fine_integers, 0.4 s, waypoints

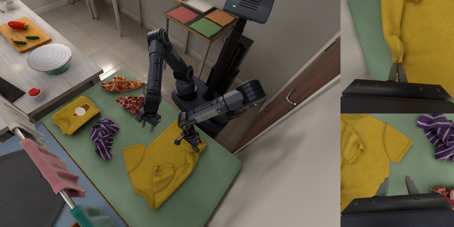R 516 -92 924, 26 4 -97, 17 -98 1, 44. L 404 174 859, 0 50 -87, -18 -85 -49, 4. Base. Camera 770 219 1747, -43 -29 -86, -65 75 7
51573,-9224,92436,-30847,-2706,-4107,4419,40407,17364,85912,-26084,2396,673,354,0,0,0

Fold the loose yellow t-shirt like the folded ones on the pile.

51594,-9238,92419,-30848,-2706,-4100,4419,40634,15445,83982,-26099,2368,672,347,0,-1,1
